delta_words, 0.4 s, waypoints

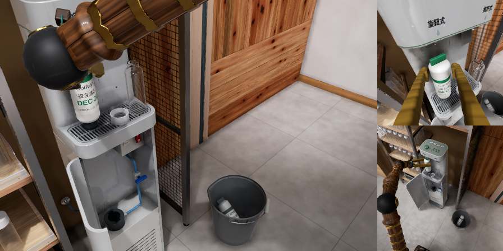R -283 343 710, -25 47 84, 96 0 29, 76. Camera 1403, 0 59 81, 100 0 0

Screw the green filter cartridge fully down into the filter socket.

R right 0 tipaway 0 close 40
